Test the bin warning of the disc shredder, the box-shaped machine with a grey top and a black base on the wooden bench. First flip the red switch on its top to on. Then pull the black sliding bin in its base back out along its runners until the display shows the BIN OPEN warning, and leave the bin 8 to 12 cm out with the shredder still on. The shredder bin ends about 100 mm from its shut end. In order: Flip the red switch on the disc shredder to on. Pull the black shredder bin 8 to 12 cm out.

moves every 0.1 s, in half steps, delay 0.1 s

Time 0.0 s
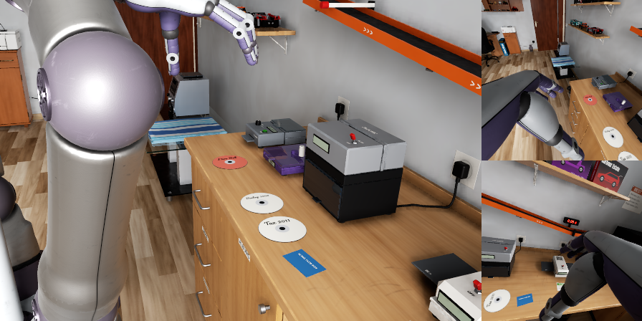C523 R491526416531589534595472486106t516488636i528615637m505616638r482616634 L439520472553582521537500407105t517512636i528385637m506384638r482384634

hold
Rm500498500
Rm500480500r501490502
Rm500458495r504459498
Rm500435476r506431479
Rm500440461r505430459
Rr503457464
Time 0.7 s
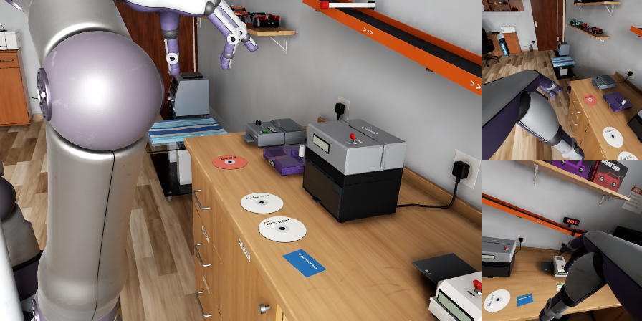C523 R491526416531589534595472486090t516488636i528615637m505574633r486577632 L439520472553582521537500407105t517512636i528385637m505384638r482384634

Rr501481473
Rr500495488
Ri500499500m500499498r500497492
R507506510494498501500t500506501i499494501r500499496
R518518526485494501500t500511501i499488501
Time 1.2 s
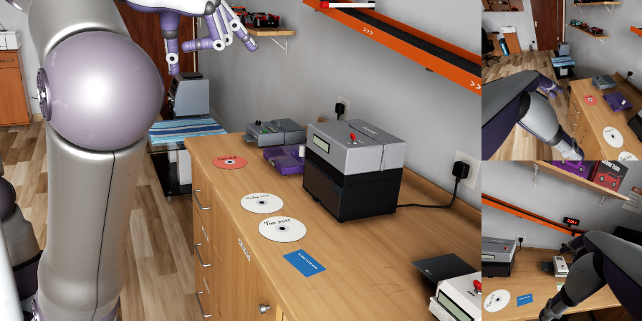C523 R491526416531589534595472486071t517488636i528615637m506536599r489532590 L439520472553582521537500407105t517512636i528385637m506384638r482384634

R529528543476488501500t500512501i499486501
R538534550471484504500t500512500i499488500
R540536556471480504500t500511500i499490500
R544538558471478501500t500512500i499490500
R546540557471474501500t500512500i499489500
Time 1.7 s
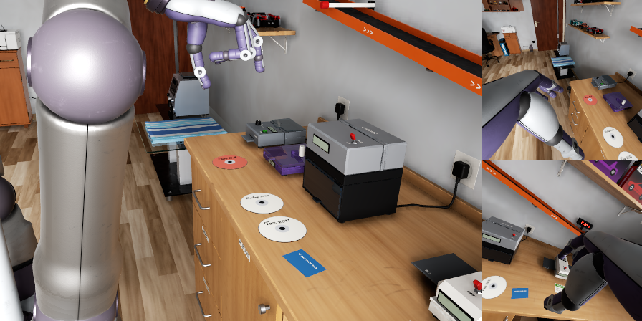C523 R500534428525596514596474507044t517506637i527596639m506536599r489531589 L439520472553582521537500407105t517512636i528385637m505384638r482384634

R546540557474472502500t500511500i499490500
R546540557476470501500t500504500i500495500
R545540555478470500500t500509499i499489498m500499498r500499498
R547540555479468500500t500499500i500496500m500501500r500500499
R547540555481468499500t500502500m500500501
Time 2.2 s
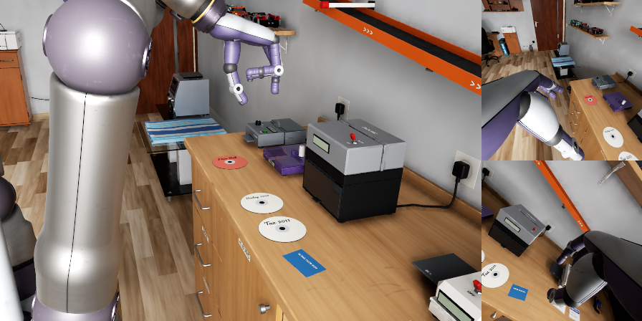C523 R512545441521598498592480534026t517517637i525584638m505536598r489531588 L439520472553582521537500407105t517512636i528385637m505384638r482384634

R548540556481466499500t500507499i499492499m500500499r500500499
R549540555483466498500t501521496i498480495m500498495r500499495
R548540554485464497500t500501500i500502500m500500501r500500501
R548540554486464496500m500501502
R548542554487464493500m500501503
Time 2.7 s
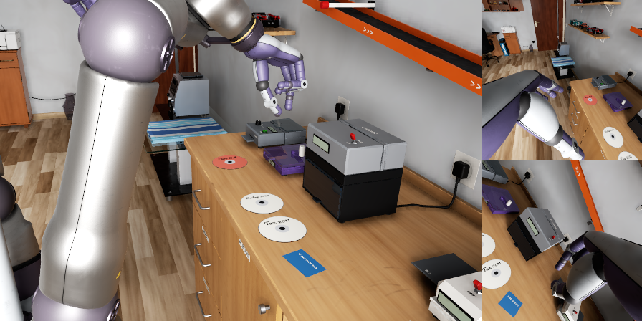C523 R525555455525596488576488564003t517532635i524568636m505535595r489530585 L439520472553582521537500407105t517512636i528385637m505384638r482384634

R550542553487464493500
R550542553489464492500
R553542554490464489500
R554542551492464489500
R556542550493464488500
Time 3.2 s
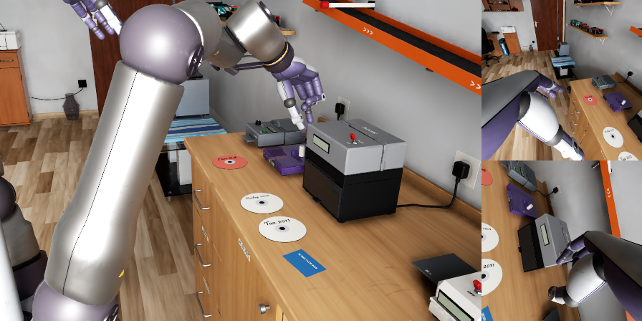C523 R541568471537592487548493588021t517521637i525581638m506536598r489531588 L439520472553582521537500407105t517512636i528385637m506384638r482384634

R555540545495464487500
R555538544495466487500
R549532533497474486500
R540526524498480488500
R528516515498486492500
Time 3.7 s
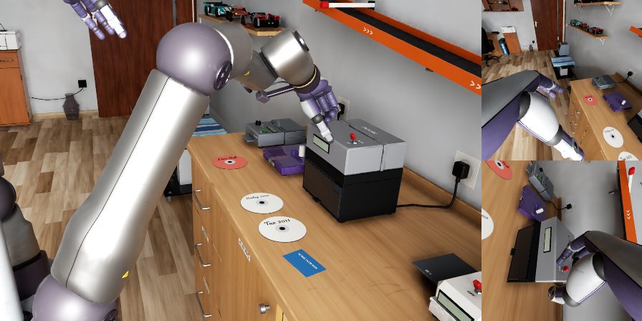C523 R555578482551586495520494598021t517521637i525581638m505536598r489531588 L439520472553582521537500407105t517512636i528385637m506384638r482384634

R513508507501494497500
hold
hold
R514502502
R530504502
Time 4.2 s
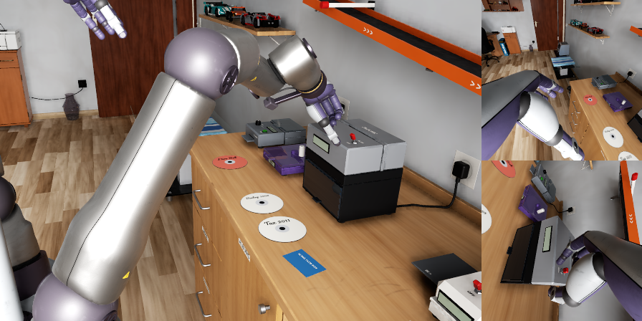C523 R558579483553585497515494599021t517521637i525581638m506536598r489531588 L439520472553582521537500407105t517512636i528385637m506384638r482384634

R539506505
R539506506
R538504507
R533502507500500500500
R524500508
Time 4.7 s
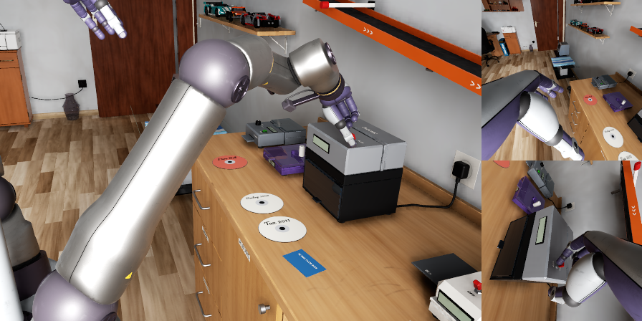C523 R568581484553585497515494599021t517521637i525581638m506536598r489531588 L439520472553582521537500407105t517512636i528385637m505384638r482384634

R519500506500500500500
R511500503
R502500499
R494500497502494499500
R485500492504488500500
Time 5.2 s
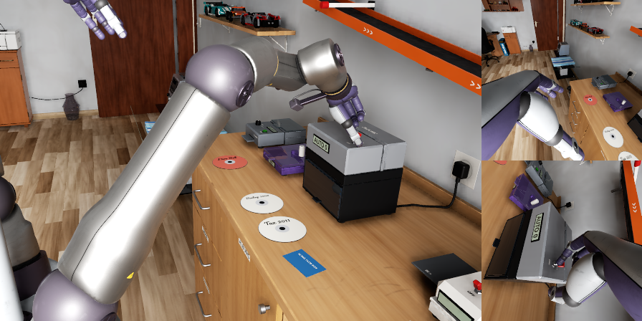C523 R572581485553585498515493599021t517521637i525581638m505536598r489531588 L439520472553582521537500407105t517512636i528385637m505384638r482384634

R476502488507484501500
R468502485511480499500
R459506487512476498500
R452508491514476497500
R455512496513480495500
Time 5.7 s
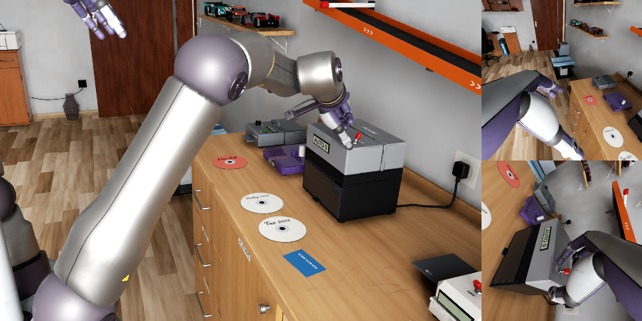C523 R563581483553583515496484599021t517521637i525581638m505536598r489531588 L439520472553582521537500407105t517512636i528385637m506384638r482384634

R462512502511484494500
R477510503506490499500
R489504501503496501500
R496500502
R498500501
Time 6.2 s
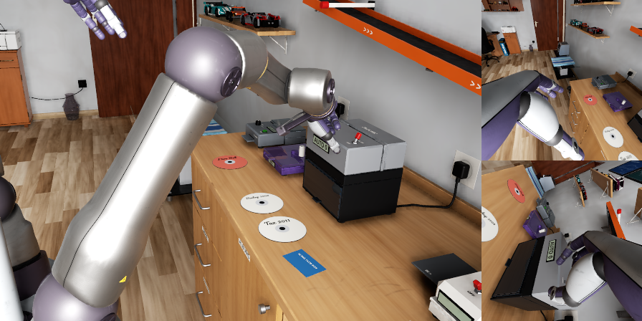C523 R557583484554580526487478597021t517521637i525581638m505536598r489531588 L439520472553582521537500407105t517512636i528385637m506384638r482384634

hold
R495508507500498500500
R486528525504494498500
R475554547504488495500
R466580561507486492500
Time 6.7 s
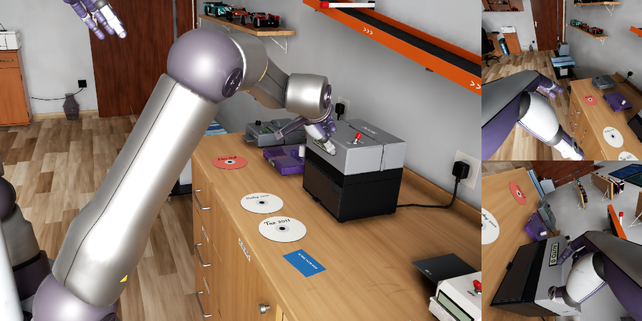C523 R555587487554579529483476596021t517521637i525581638m506536598r489531588 L439520472553582521537500407105t517512636i528385637m505384638r482384634

R461598563508488489500
R464608553506494486500
R469610539500500482500
R475604522494504480500
R483586507493506483500
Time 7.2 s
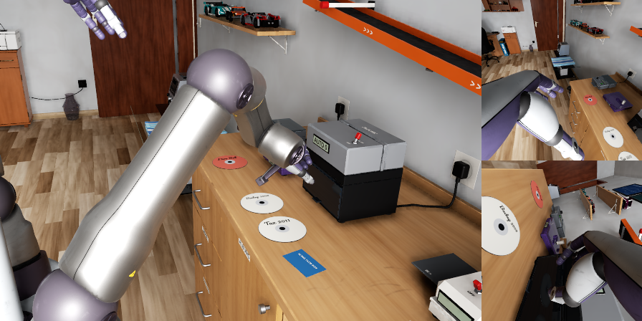C523 R546614501562571534475477594021t517521637i525581638m505536598r489531588 L439520472553582521537500407105t517512636i528385637m505384638r482384634

R489560497493506488500
R494534497495504494500
hold
hold
hold
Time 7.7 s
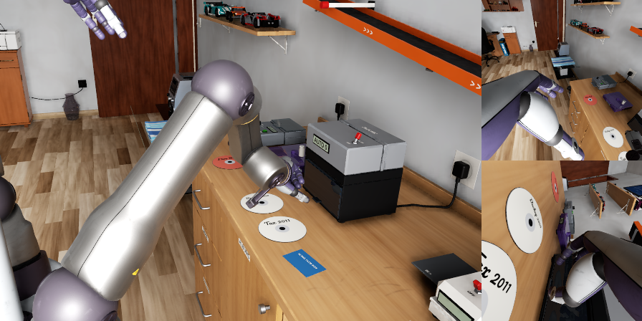C523 R545625501569567528477483596021t517521637i525581638m506536598r489531588 L439520472553582521537500407105t517512636i528385637m505384638r482384634

R510510506
R521520514499500498500
R530526518
R533522519
R533520516500502500500
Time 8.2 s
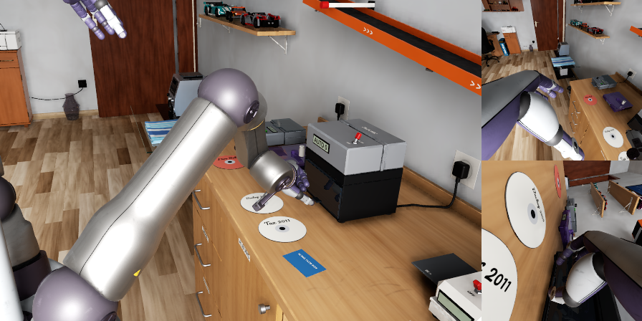C523 R549629503569567528477483596021t517521637i525581638m505536598r489531588 L439520472553582521537500407105t517512636i528385637m505384638r482384634

R527512513
R520506508
R512504505
R506500503
hold
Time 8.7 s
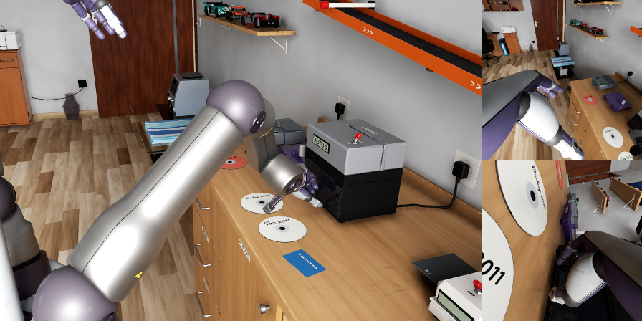C523 R555632506569567527478484596021t517521637i525581638m505536598r489531588 L439520472553582521537500407105t517512636i528385637m505384638r482384634

hold
R500500500t500504500i500497500
Rt500506500i500495500
Ri500495500
Rt499500500i500495500
Rt500499500i500495500
Ri500495500
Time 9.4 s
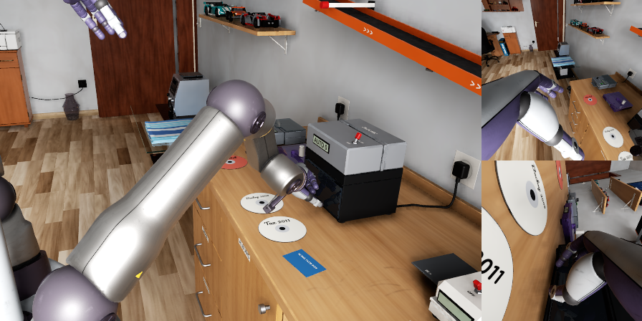C523 R555632506569567527478484596016t517523637i525576638m505536598r489531588 L439520472553582521537500407105t517512636i528385637m506384638r482384634

Ri500495500
Ri500495500
Ri500495500
Ri500495500
Ri500495500
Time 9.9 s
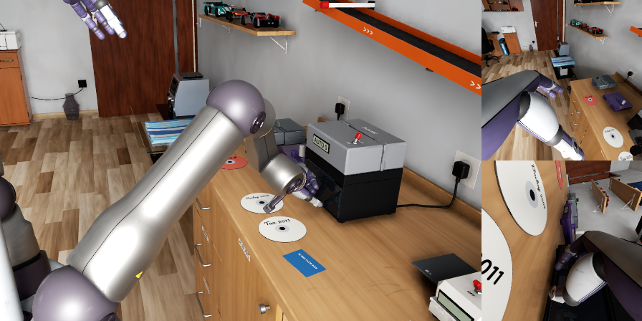C523 R555632506569567527478483596014t517522637i524568638m506536598r489531588 L439520472553582521537500407105t517512636i528385637m505384638r482384634

Ri500495500
Ri500495500
Rt500509499i499493498r500500499
Rt501522495i498482492m500498496r500499496
Rt502531491i498473486m500498495r500498495
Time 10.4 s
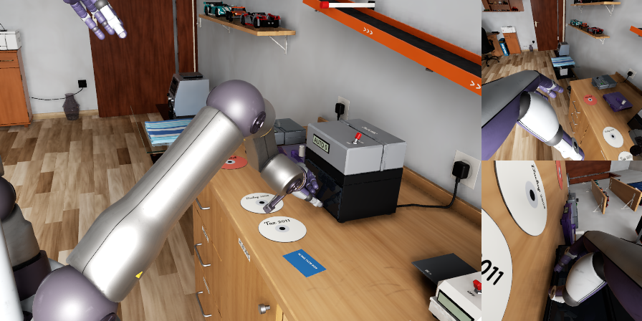C523 R555632506569567528478483596011t517522637i523563639m506536598r489531588 L439520472553582521537500407105t517512636i528385637m506384638r482384634

Rt503532490i498472485m500498495r500499495
R495500498t503534489i497469483m500498495r500499495
R488500495t504537487i497466480m500498495r500499495
R475500491t505539485i497464477m500498495r500499495
R461498486m500498495r500499495
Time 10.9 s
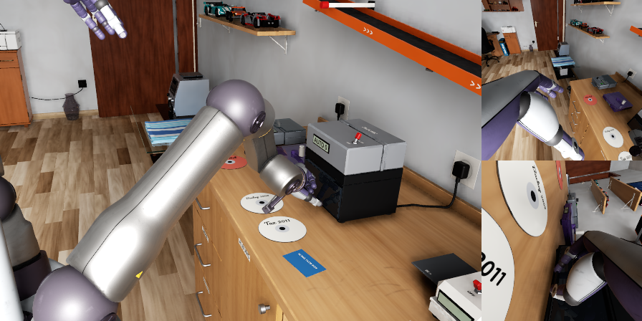C523 R555632506569567527478483596006t515525637i523562638m505534592r489529581 L439520472553582521537500407105t517512636i528385637m505384638r482384634

R449500484m500499495r500499495
R441500481i497463477m500499495r500499495
R440498480t506538486m500499495r500500495
R442500481
R448500482m500500497r500500497
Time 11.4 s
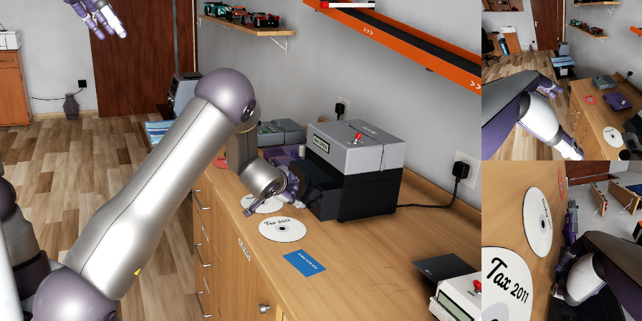C523 R544632502569566528478483596004t515526636i523562638m505531584r489527574 L439520472553582521537500407105t517512636i528385637m506384638r482384634

R453500484
R467500488t507538485m500501498r500500499
R476500492
R486500494
hold
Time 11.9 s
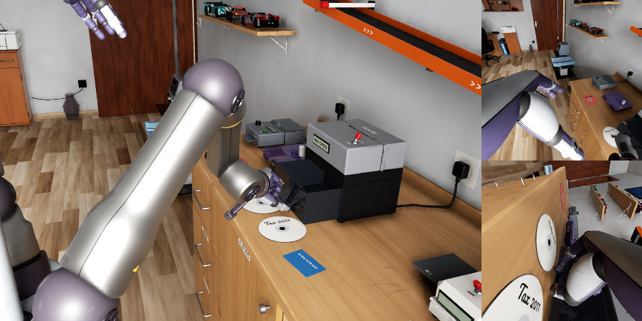C523 R532632499569566528478483596004t515526636i523562638m506531580r489528570 L439520472553582521537500407105t517512636i528385637m505384638r482384634

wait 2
Rt503520495i498480491m500500499
R495500498t500500501i500501500m500500501
R492498497t500499500m500500501
R491496496t500499500i500501500m500500501
R486488494498498501500t500499499i500501499
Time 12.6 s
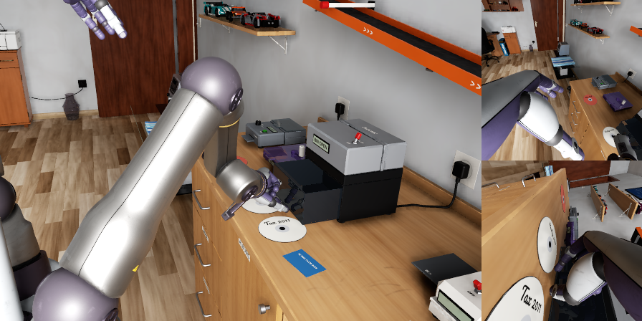C523 R531632498569567528478483596008t515524637i524565638m506532580r489528570 L439520472553582521537500407105t517512636i528385637m506384638r482384634

R482478491497496499500t500498499i500502499m500500499
R480462488497494499500t501494500i501512500m500501507r500500507
R480446483t501490500i501517500m500502510r500501510
R483432480500498500500t501487500i502519500m500503510r500501510
R483420477502496499500t501485500i502518500m500503510r500502510
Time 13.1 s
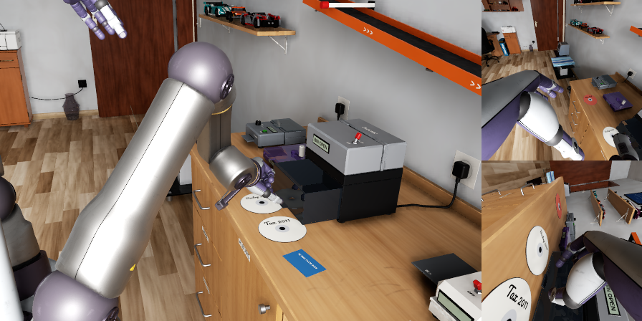C523 R526622495569567529475485596022t516517636i525579638m505533588r489528578 L439520472553582521537500407105t517512636i528385637m505384638r482384634

R489414474504498498500t501484500i502518500m500503509r500502508
R491412473506498499500t501483500i502518500r500502506
R494412476507498501500t500482499i502518500m500501504r500501504
R496414475508498503500i502515499
R497420477510498502500i501510499
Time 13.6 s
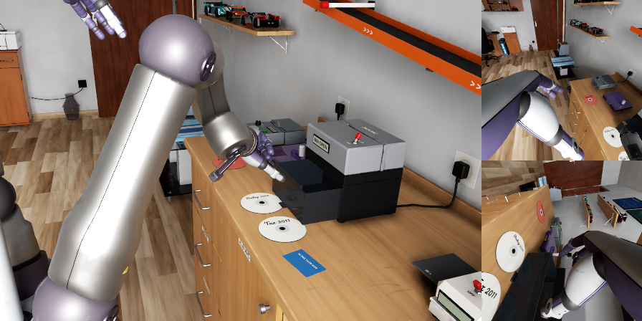C523 R524601489569565533473481594060t517494636i527604638m505536598r489530587 L439520472553582521537500407105t517512636i528385637m506384638r482384634

R499430480510498502500
R499442485510500502500
R501456488507500501500
R502478495
hold
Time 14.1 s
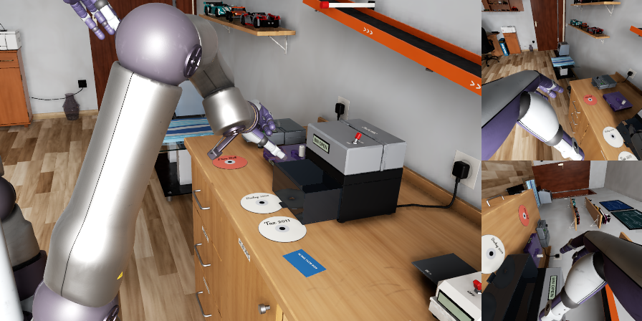C523 R523583484568562539472473592071t516487635i528614637m505536598r489530588 L439520472553582521537500407105t517512636i528385637m506384638r482384634

R500500500
hold
hold
hold
hold
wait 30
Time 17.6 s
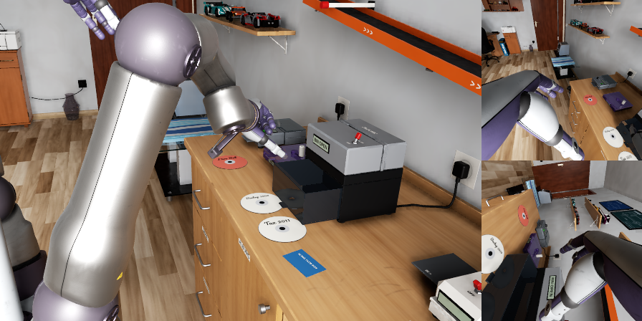C523 R523582484568562539472473592071t516487635i528614637m505536598r489530588 L439520472553582521537500407105t517512636i528385637m505384638r482384634

hold
hold
hold
hold
hold
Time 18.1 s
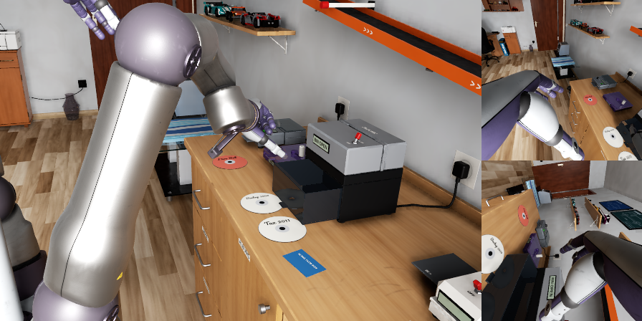C523 R523582484568562539472473592071t516487635i528614637m505536598r489530588 L439520472553582521537500407105t517512636i528385637m505384638r482384634

hold
hold
hold
hold
hold
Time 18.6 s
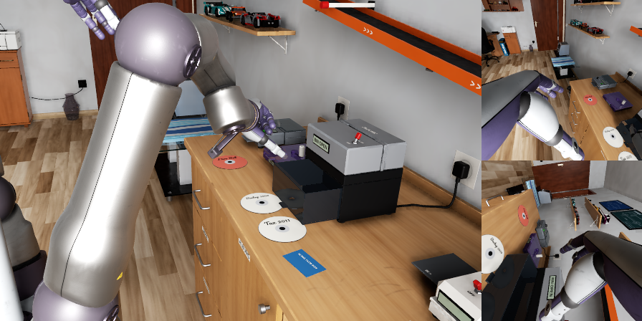C523 R523582484568562539472473592071t516487635i528614637m506536598r489530588 L439520472553582521537500407105t517512636i528385637m506384638r482384634

hold
hold
hold
hold
hold
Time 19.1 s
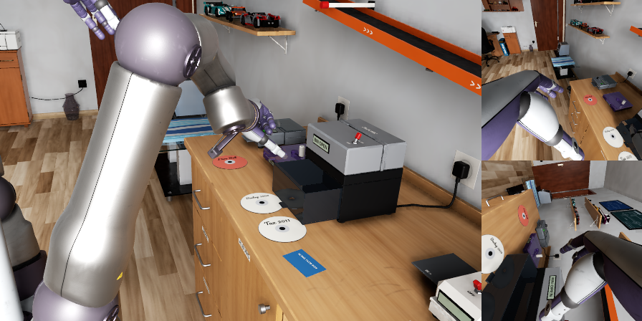C523 R523582484568562539472473592071t516487635i528614637m506536598r489530588 L439520472553582521537500407105t517512636i528385637m506384638r482384634

done
